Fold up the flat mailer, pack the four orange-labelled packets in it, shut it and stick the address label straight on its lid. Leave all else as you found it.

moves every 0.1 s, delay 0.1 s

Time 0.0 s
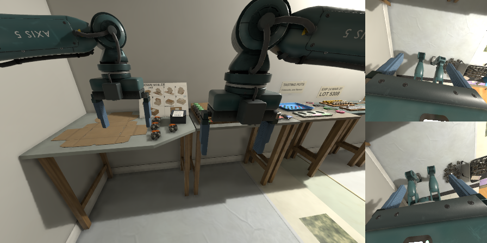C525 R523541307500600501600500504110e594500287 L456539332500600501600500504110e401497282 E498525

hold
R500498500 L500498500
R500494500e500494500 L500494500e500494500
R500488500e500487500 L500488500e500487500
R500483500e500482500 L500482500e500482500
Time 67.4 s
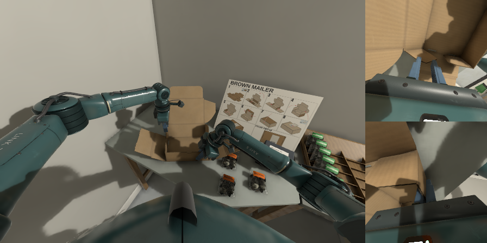C542 R514632333460591499503501400003e591591283 L473617364500600501503501400026e421549313 E500543

L500508475
L500510476
L500511478
L500510482
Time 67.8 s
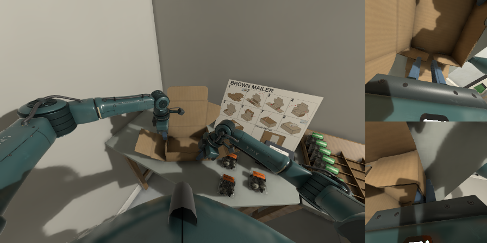C542 R514632333459591499503501400003e591591283 L474620353500600501503501400026e414550310 E500543

L500508486
L500505491
hold
hold
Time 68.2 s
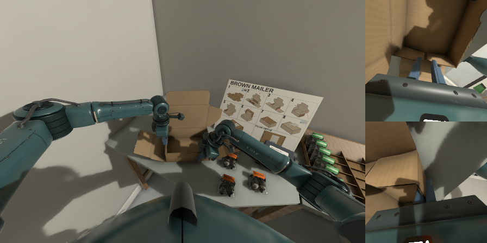C542 R514632333459591499504501400003e591591283 L474622349500600501503501400025e411551309 E500543

hold
R502498501499501500540
R505491501499501500540
R511477501500501500539
R515466503
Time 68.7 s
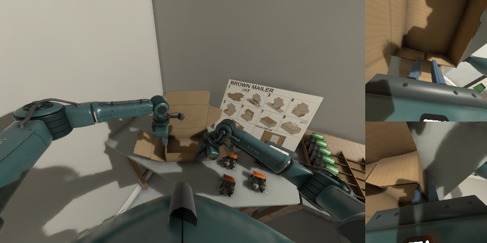C542 R515630333460591498504500400015e592590283 L474622348500600501503501400025e411551309 E500543

R512464513500500499500
R505471525500500497500
R499490538 L499503500499500500500
R497511542499500499500
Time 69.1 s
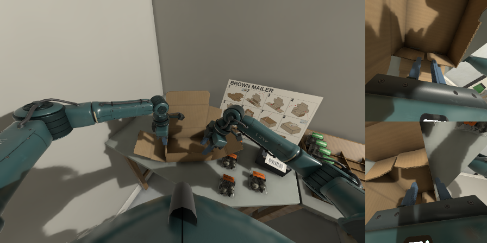C542 R520616338461592499503501400045e593584288 L474622348500600501503501400026e411551309 E500543

R498528530
R499536514
R500536504
R500530502
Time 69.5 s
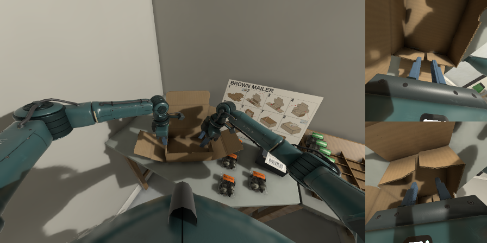C542 R519625351462593498504499400045e586584293 L474622348500600500503500400026e411551309 E500543

R500522500
R500516500
R500512500
R500511500e496506496
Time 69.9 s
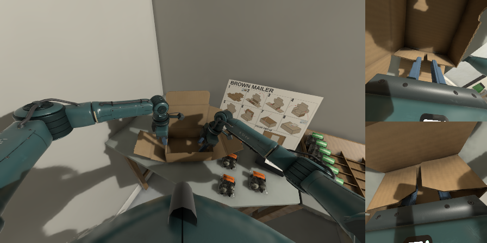C542 R519635351462593498503500400045e584587292 L474622348500600500503500400026e411551309 E500543

hold
R500507500500500499500 L500503500
hold
hold
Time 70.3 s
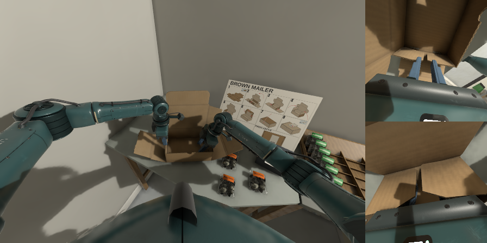C542 R519637352462593499503501400044e584588291 L474622348500600500503500400026e411551309 E500543

L500483500500498500500
L498465500500495499500
L492465502503485494500e479484493
L486478501504475490500e470490487
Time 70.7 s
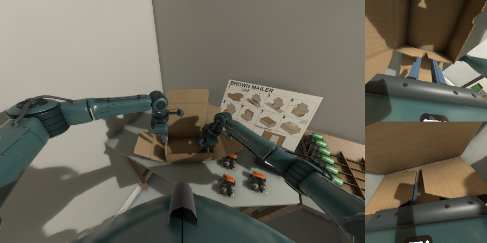C542 R519637352462593499503501400044e584588291 L473614348501600501507501400026e409548309 E500543

L479485502505471489500
L474488502505470489500
L471492502505470489500
L470496502504470488500
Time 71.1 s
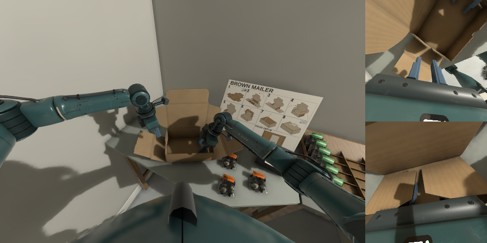C542 R519637352463593499503501400044e584588291 L465606348514598512547504412026e394545301 E500543

L470499503502470487500
L470502503500471485500
L471504504498472484500
L470506504497473483500
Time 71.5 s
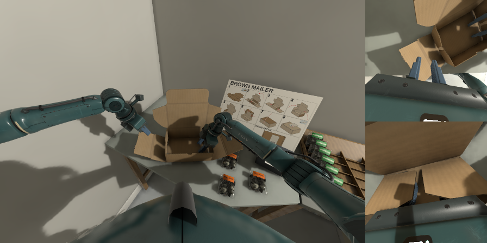C542 R519637352463593499503501400044e584588291 L452605349525593525581494441026e380548288 E500543

L469508505498473482500
L467511505498472483500e481500468
L466515505498472484500
L467516505498474485500
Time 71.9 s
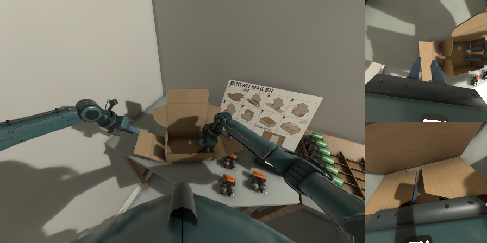C542 R519637352463593499503501400044e584588291 L438609350536586536593470479026e371549274 E500543

L479511503499484490500
L493504502500494497500
hold
hold
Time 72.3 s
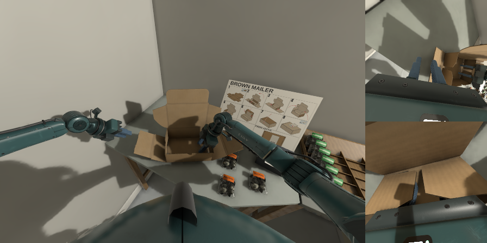C542 R519637352463593499503501400044e584588291 L429613351538581544590456503026e368550266 E500543

hold
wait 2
L500501502
hold
hold
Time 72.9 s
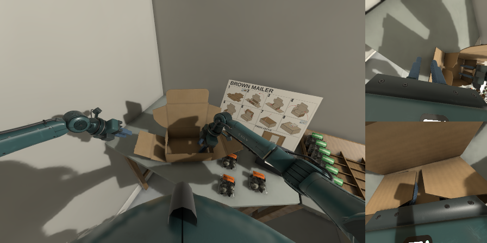C542 R519637352463593499503501400044e584588291 L429613351538581544590456503026e368550267 E500543

hold
L507522498500499497474
L514540496500498495500
L523536497499499495500
L531517500
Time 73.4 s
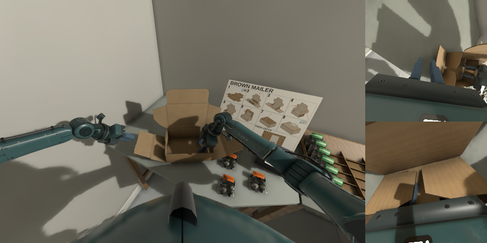C542 R519637352463593499503501400044e584588291 L432622350540580545588453504016e369553268 E500543

L536489502500500503500
L539468502499500509500
L546465502499500515500e523494539
L545471503499500518500e532493547
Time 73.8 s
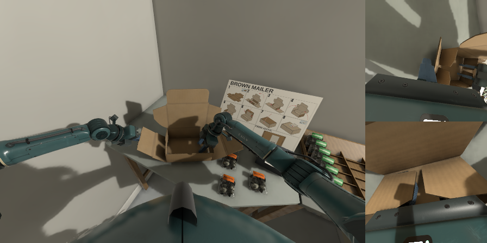C542 R519637352463593499503501400044e584588291 L447619351538582544590456504000e374556276 E500543

L529483502499500512500
hold
L500500501
L499501501500500500500
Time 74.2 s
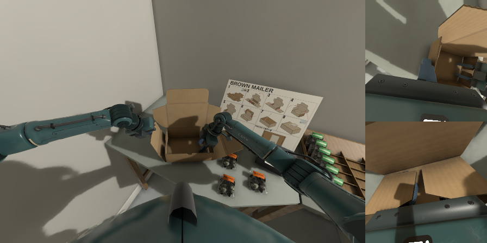C542 R519637352463593499503501400044e583588291 L460610351523587544596473505000e383554289 E500543

hold
hold
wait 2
L505498502499500513540
L510494502498501524540
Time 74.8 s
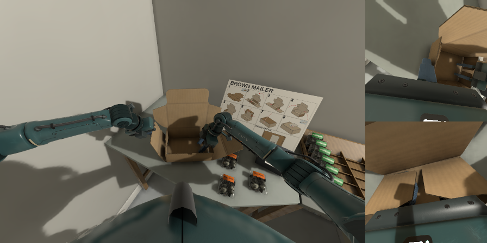C542 R519637352463593499503501400044e584588291 L459610351523587544596473505000e383554289 E500543

L517493503499501521540
L520497502500500511540
L521501502500500504538
L521504502
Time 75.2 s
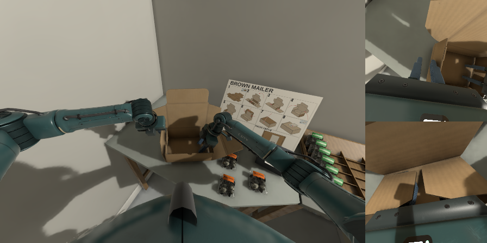C542 R519637352463593499503501400044e584588291 L466608352499591542600499505026e396552301 E500543

L520508502e518501510
L520512501500500500500e517505508
L519515501e516509506
L515518501e513509504
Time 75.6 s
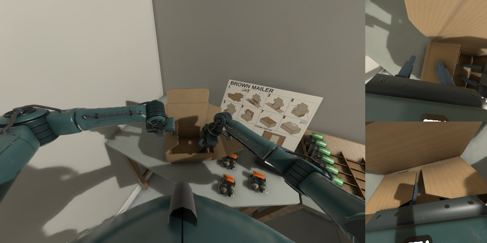C542 R519637352463593499503501400044e584588291 L474611353497591542600501505054e405554306 E500543

L510521501
L506523501
L502524500
L498522500
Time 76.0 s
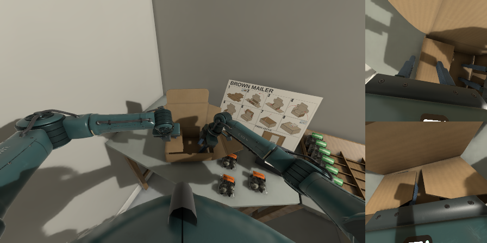C542 R519637352463593499503501400044e584588291 L479619353498590543600500505055e409558307 E500543

L498516500
hold
hold
hold
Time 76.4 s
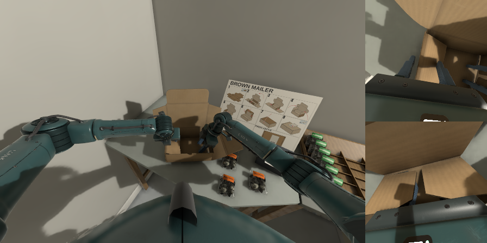C542 R519637352463593499503501400044e584588291 L478625353498590543600500504055e409561306 E500543

hold
hold
hold
L499508500499500500484
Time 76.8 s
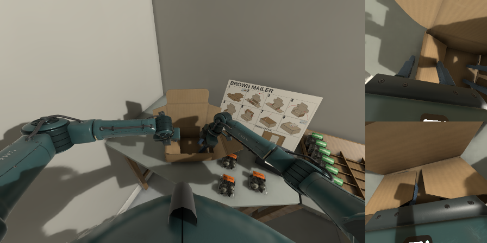C542 R519637352463593499503501400044e584588291 L478625353498590543600500504055e409561306 E500543

L499515499
L499518499
L499517500
L499518501
